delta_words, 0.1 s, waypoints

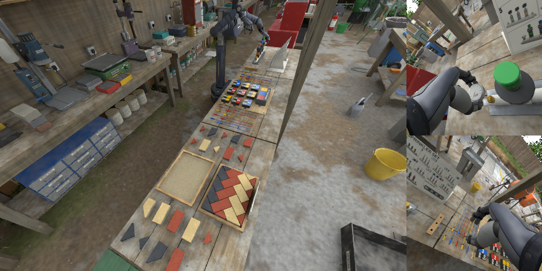R 427 539 1957, 1 100 0, 89 -1 -46, 34, tips 15 22 124, 23 71 126, 6 71 126, -10 41 66, -21 39 59. L 807 836 2529, 0 100 0, -99 0 13, 38, tips 15 -19 124, 24 -73 125, 6 -72 125, -10 -43 56, -22 -42 51. Base. Camera 959, -4 72 69, 100 5 0

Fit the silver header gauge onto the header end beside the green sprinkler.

R right 0 open 1t500499500i500500500m500500500r500500500l499500499 L left 15 down 15 near 5 tipaway 0 close 15t501483497i499508499m500509497r500500500l500500500 B500500500
